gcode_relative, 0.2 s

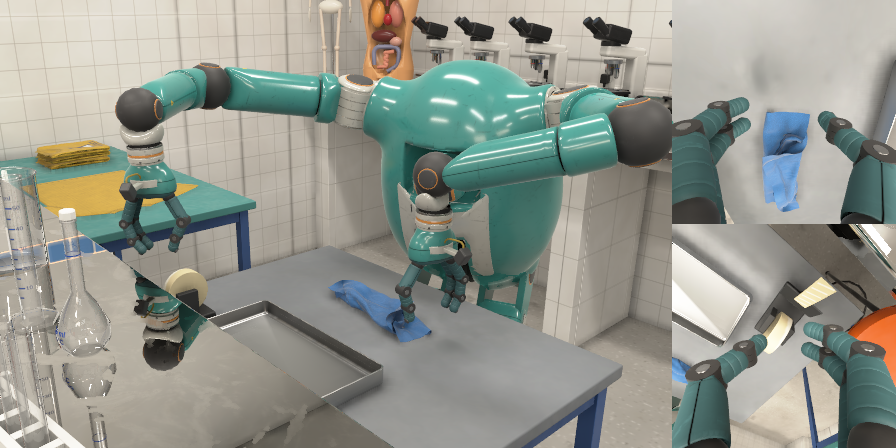R 583 -351 169, -4 3 -100, 34 -94 -4, 35, tips 0 -26 146, 12 28 147, -12 26 147. L 399 88 70, 0 0 -100, 87 -48 0, 70, tips 0 44 146, 12 -43 146, -12 -43 147. Base. Camera 1352 458 556, -82 -48 -31, -50 86 -1

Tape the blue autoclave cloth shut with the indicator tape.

T1 G91 G1 X1.3 Y-2.8 Z-1.8 A1.5 B-0.6 C-1.5 S34.3
T2 G91 G1 X0.0 Y0.0 Z0.0 A0.0 B0.0 C0.0 S70.4
